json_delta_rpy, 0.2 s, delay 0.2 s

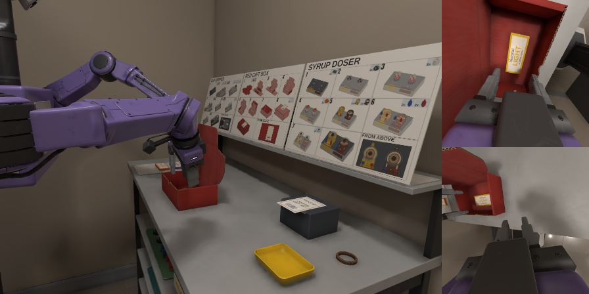R 502 -242 1011, 22 43 -87, 15 -90 -41, 28. L 545 18 963, 1 0 -100, -100 -6 -1, 64. Base. Camera 311 -922 1225, 37 91 -18, 93 -38 2

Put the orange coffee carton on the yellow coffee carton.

{"left": {"position": {"x": -8.0, "y": 47.0, "z": -0.2}}}
